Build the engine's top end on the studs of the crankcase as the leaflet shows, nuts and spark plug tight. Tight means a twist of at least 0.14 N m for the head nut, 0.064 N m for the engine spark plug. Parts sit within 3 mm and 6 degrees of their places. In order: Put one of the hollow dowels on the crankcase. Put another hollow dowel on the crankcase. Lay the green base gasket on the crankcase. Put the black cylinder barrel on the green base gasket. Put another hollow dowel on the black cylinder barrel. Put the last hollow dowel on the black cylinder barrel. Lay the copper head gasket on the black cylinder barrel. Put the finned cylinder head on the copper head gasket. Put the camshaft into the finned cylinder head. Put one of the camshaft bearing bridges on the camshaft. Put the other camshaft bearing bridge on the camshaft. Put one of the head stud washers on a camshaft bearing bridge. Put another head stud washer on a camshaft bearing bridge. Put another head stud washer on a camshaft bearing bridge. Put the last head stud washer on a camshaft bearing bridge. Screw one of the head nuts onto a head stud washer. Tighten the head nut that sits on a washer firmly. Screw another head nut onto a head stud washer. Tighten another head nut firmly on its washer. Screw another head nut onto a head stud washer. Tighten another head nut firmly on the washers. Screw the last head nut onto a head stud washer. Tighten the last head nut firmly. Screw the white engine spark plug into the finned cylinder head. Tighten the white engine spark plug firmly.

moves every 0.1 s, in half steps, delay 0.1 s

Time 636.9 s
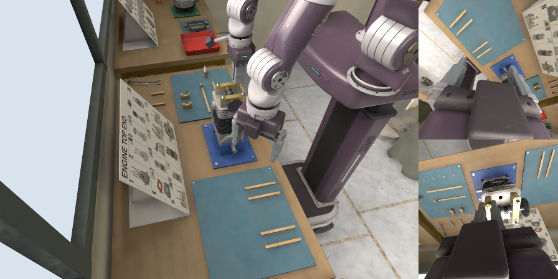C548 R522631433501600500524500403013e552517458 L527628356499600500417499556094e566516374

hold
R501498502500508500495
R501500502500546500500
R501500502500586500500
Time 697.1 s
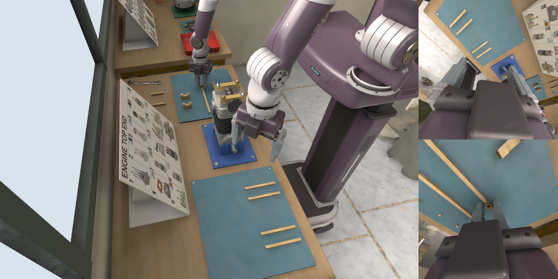C548 R489693509501600500404501528023e515571502 L527628356499600500417499556094e567516375

R502502499
hold
hold
hold
R502498501500500500493
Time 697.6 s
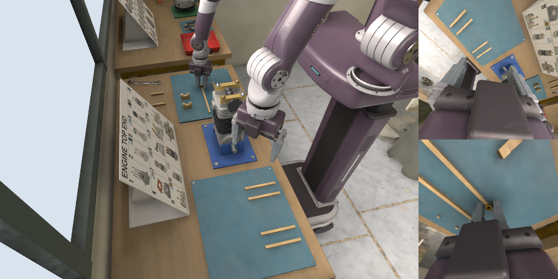C548 R489694509501600500404501528023e515573502 L527628356499600500417499556094e567516375

hold
R502498501500500500493
hold
R502498501500500500495
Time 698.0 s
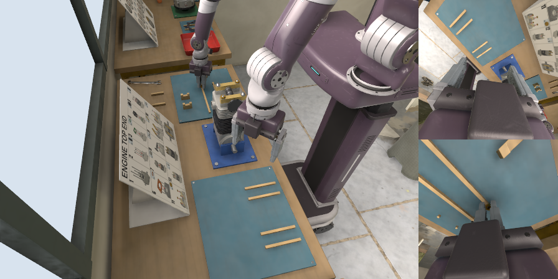C548 R489694509501600500404501528012e515573502 L527628356499600500417499556094e567516375

hold
hold
R501498498500500500504
hold
hold
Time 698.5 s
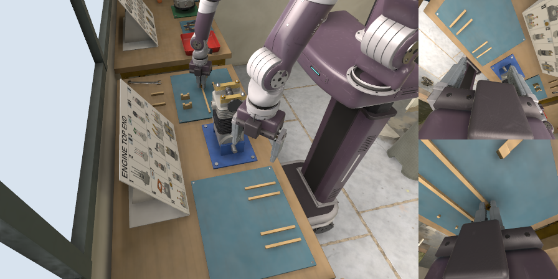C548 R489694509501600500404501528012e515573502 L527628356499600500417499556094e567516375

R502498501
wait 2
R502492499
R503482497
R505468489
R506454477500498500500
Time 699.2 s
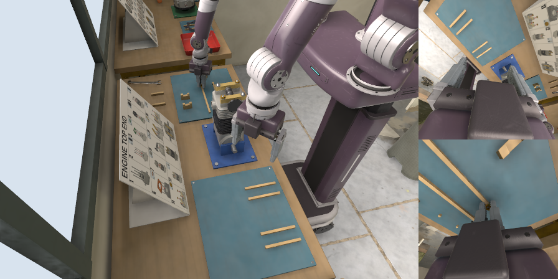C548 R489693509501600500404501528012e515571502 L527628356499600500417499556094e567516375

R510442457500486500500
R514434442500472500500
R515436438498466499500
R517442438499464498500
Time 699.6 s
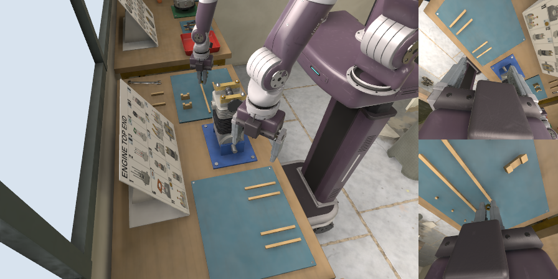C548 R491681500500600500402500518012e517559496 L527628356499600500417499556094e567516375

R514446440499464498500
R514446440498462499500
R514446440500462500500
R514446440500464500500
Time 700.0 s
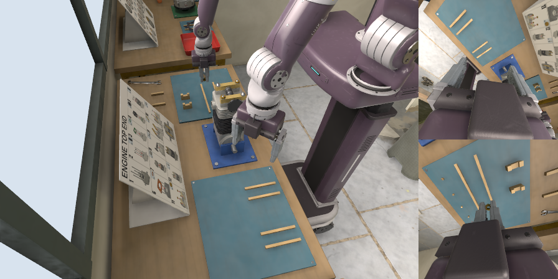C548 R494669487500600500400500490012e521547486 L527628356499600500417499556094e567516375

R515446438499462498500
R514446440499462498500
R514444440499462498500
R514444440498462499500
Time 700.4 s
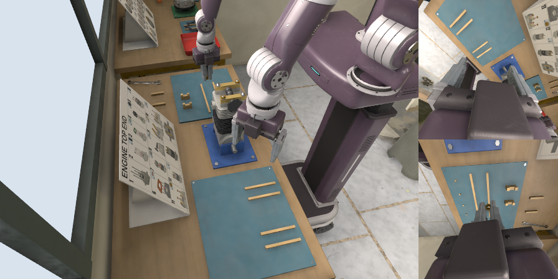C548 R497657474501600501407501463012e526537477 L527628356499600500417499556094e566516375

R514446440498462499500
R514446440500464500500
R512444439500464500500
R514446440499462498500
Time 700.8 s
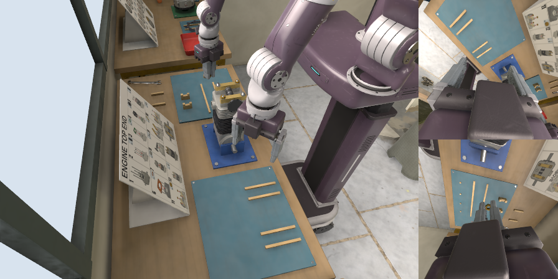C548 R499646461500600501420500439012e534529470 L527628356499600500417499556094e567516375

R514446440499462498500
R514444440498462499500
R514442440498462499500
R514444440501464498500
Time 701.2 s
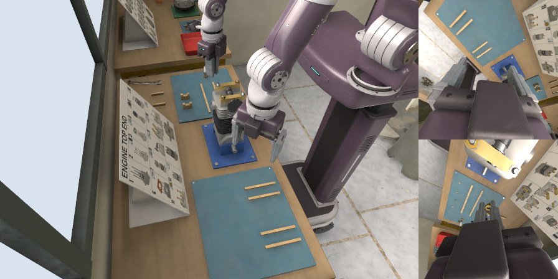C548 R502634448500600501440501420012e541522465 L527628356499600500417499556094e566516375

R514454442501464498500
R512464447498462499500
R510478455498462499500
R508492465498462499500
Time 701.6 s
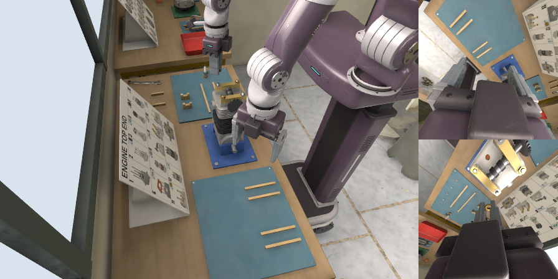C548 R505624436500600501465501406012e547518461 L527628356499600500417499556094e566516375

R506508477498462499500
R504520486500464500500
R502524494500466500500
R502522499500468500500
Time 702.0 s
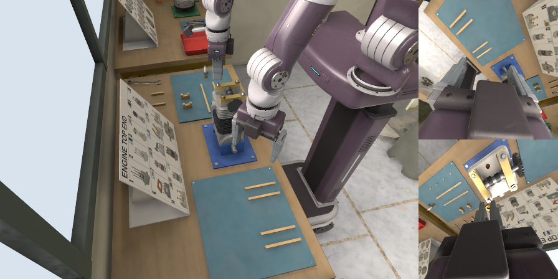C548 R506626430501600501492501400012e546520458 L527628356499600500417499556094e566516375

R504514501498480501500
hold
R501498502500500500500
hold
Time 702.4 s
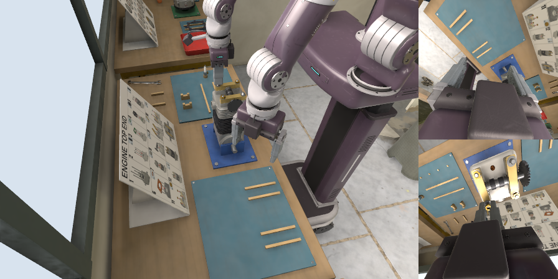C548 R506629430500600500508500400012e545521457 L527628356499600500417499556094e567516375

hold
hold
hold
R503498503
R503498505
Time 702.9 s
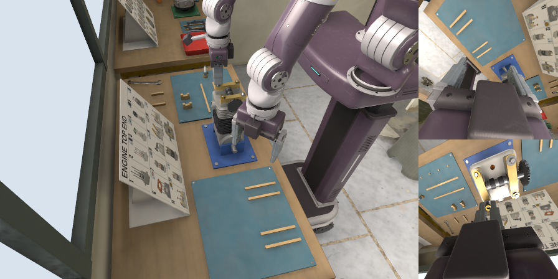C548 R506629430501600501507501400012e545521456 L527628356499600500417499556094e567516375

hold
hold
hold
R504500501
R504502501
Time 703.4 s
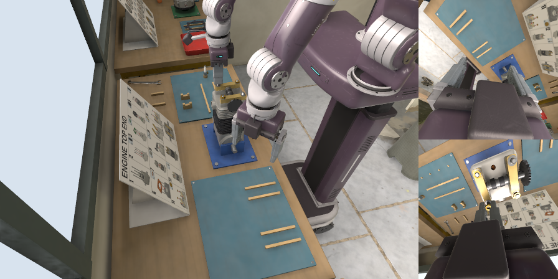C548 R506629430501600501507501400012e545521457 L527628356499600500417499556094e567516375

R504504501
R501506502
R501508502
R502506501
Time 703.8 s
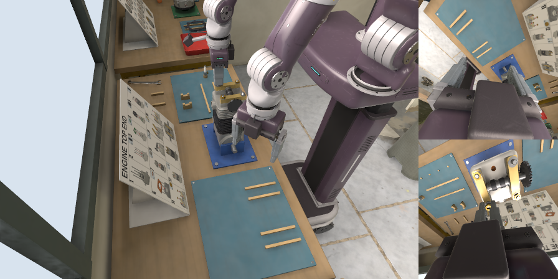C548 R506630430501600501507501400012e545522456 L527628356499600500417499556094e567516375

R504504501
R503502503500506500500
R501502502500544500500
R501502502500584500500
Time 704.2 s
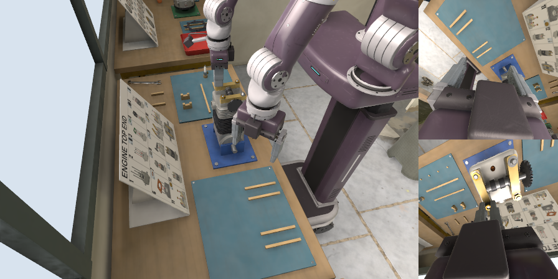C548 R506631430500600501502501400012e545522456 L527628356499600500417499556094e566516375

R501502502500602500500
R501502502500606500500
R501502502500606500500
R501502502500606500500
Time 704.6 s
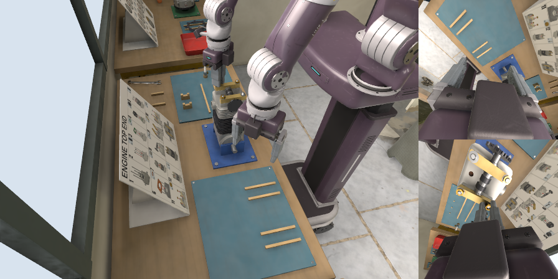C548 R506631430500600501433501426012e544522456 L527628356499600500417499556094e566516374

R501502502500606500500
R501502502500606500500
R501502502500606500500
R501502502498606499500
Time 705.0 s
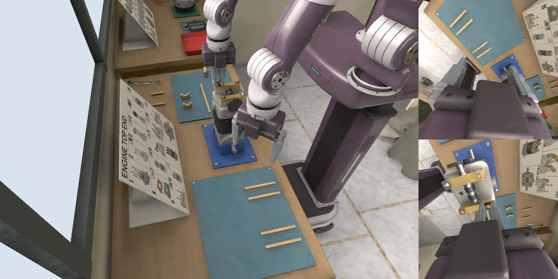C548 R506631430500600501400500496012e544522456 L527628356499600500417499556094e566516374

R501502502498606499500
R501502502500606500500
R501502502500606500500
R501500502498606499500
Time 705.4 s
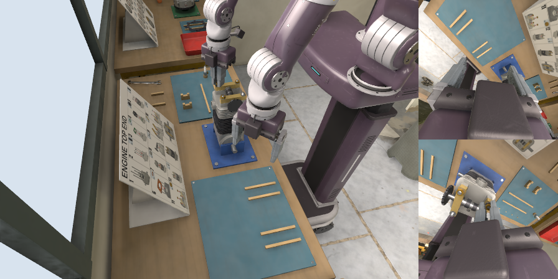C548 R506631430500600501427499568012e544522456 L527628356499600500417499556094e566516374

R503500503498608499500
R503500503500606500500
R503500503500604500500
R503500503498604499500
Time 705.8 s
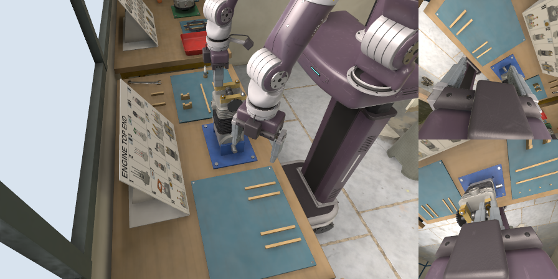C548 R506631430500600501498499600012e545522456 L527628356499600500417499556094e566516374

R503500503498604499500
R503500503500606500500
R503500503500606500500
R503500503498604499500
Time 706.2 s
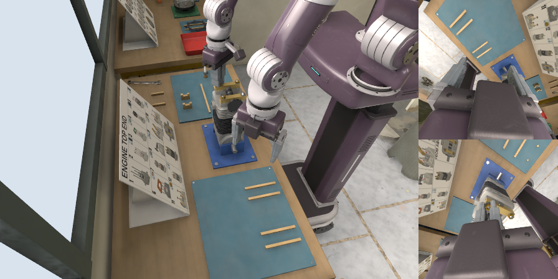C548 R506631430500600501570499572012e544522456 L527628356499600500417499556094e567516375

R503500503498604499500
R503500503500604500500
R503500503500604500500
R503500503500598500500
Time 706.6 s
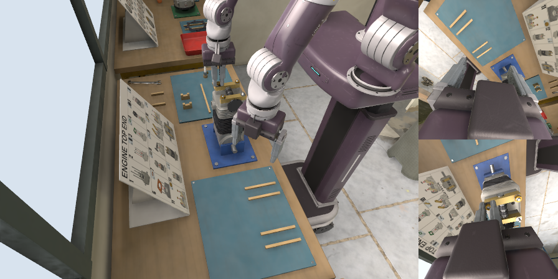C548 R506631430500600501600500501012e544522456 L527628356499600500417499556094e567516374

R503500503500562500500
hold
hold
hold
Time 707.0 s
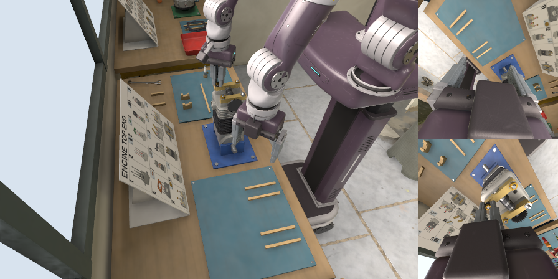C548 R506631430500600501593500464012e544522456 L527628356499600500417499556094e567516375

R501500502500500500510
R501500502500500500508
hold
R502498501
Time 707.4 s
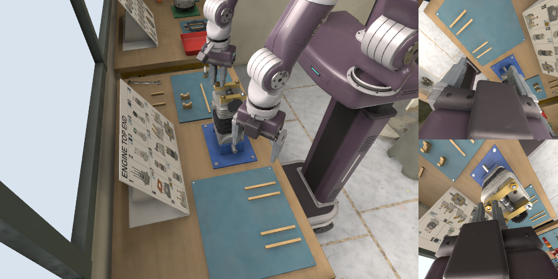C548 R506632430500600501593500464020e544523456 L527628356499600500417499556094e567516375

R502498501500474500500
R502498501500432500500
R502498501500404500500
R502498501500396500500
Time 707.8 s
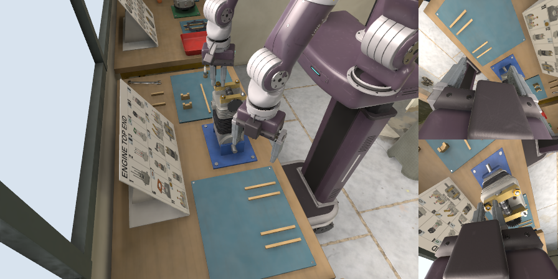C548 R506632430500600501600500497020e544523456 L527628356499600500417499556094e567516375

R501498502500394500500
R501498502500394500500
R501498502500392500500
R501498502500392500500
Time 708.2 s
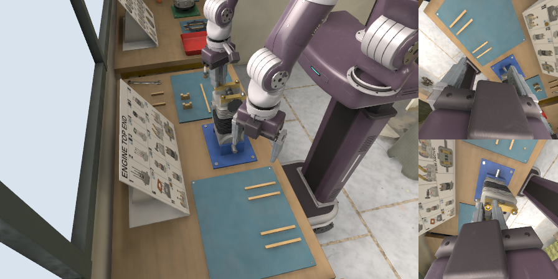C548 R506632430500600501572499570020e544522456 L527628356499600500417499556094e567516375

R501498502500394500500
R502498501500394500500
R502498501500394500500
R501498502500394500500
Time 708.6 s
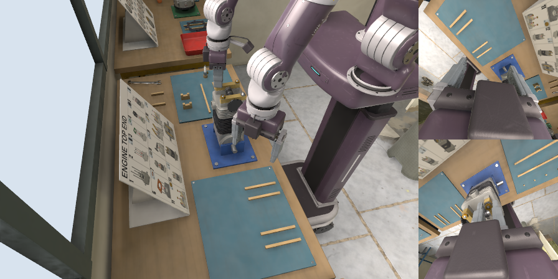C548 R506631430500600501499499600020e544522456 L527628356499600500417499556094e567516375

R501498502500394500500
R501498502500394500500
R502498501500394500500
R502498501502394501500
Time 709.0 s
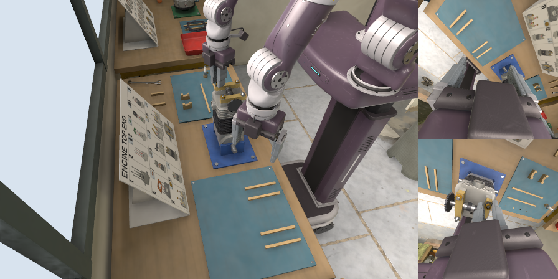C548 R506631430500600500427500569020e544522456 L527628356499600500417499556094e567516375

R501498502502394501500
R501498502500394500500
R501500502500392500500
R501500502500394500500
